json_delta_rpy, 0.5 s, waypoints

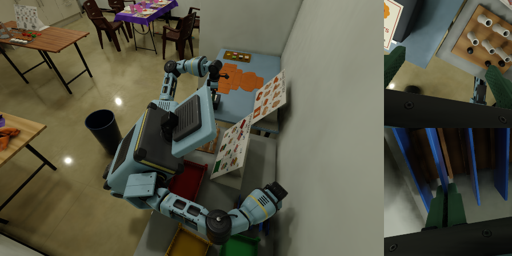R 660 -248 75, 1 1 -100, -96 29 0, 3. L 412 434 280, 0 0 -100, 0 -100 0, 110. Base. Camera 294 -570 1070, -2 66 -75, 100 2 0

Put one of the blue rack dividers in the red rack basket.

{"right": {"position": {"x": 0.4, "y": 0.9, "z": 68.4}, "rotation": {"roll": -0.5, "pitch": -0.1, "yaw": -0.1}, "grip": 0.00}, "left": {"position": {"x": -0.1, "y": 0.1, "z": 3.6}}, "base": {"forward": -0.1, "left": 0.0, "turn_left": 0.0}}
